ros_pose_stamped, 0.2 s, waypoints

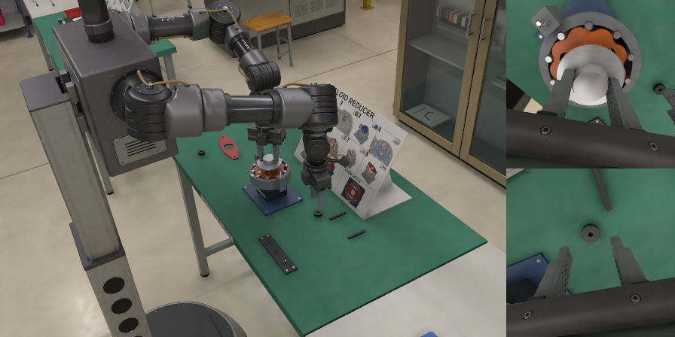R 530 -170 68, 0 0 -100, -17 -98 0, 47. L 459 3 152, 0 0 -100, 64 -77 0, 39. Base. Camera -126 -1241 1116, 31 75 -59, 89 -45 -9
right_pose: {position: {x: 0.5301, y: -0.1699, z: 0.0682}, orientation: {x: 0.996, y: -0.087, z: 0.000, w: 0.001}}
right_gripper: {position: 0.0466}
left_pose: {position: {x: 0.4587, y: 0.0027, z: 0.1517}, orientation: {x: -0.940, y: -0.340, z: 0.001, w: 0.001}}
left_gripper: {position: 0.0389}
base: {forward: 0.0000, left: 0.0000, turn_left: 0.000}

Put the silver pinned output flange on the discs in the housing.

right_pose: {position: {x: 0.5299, y: -0.1700, z: 0.0683}, orientation: {x: 0.996, y: -0.087, z: 0.000, w: 0.001}}
left_pose: {position: {x: 0.4578, y: 0.0032, z: 0.1465}, orientation: {x: -0.940, y: -0.340, z: 0.000, w: 0.001}}
left_gripper: {position: 0.0000}
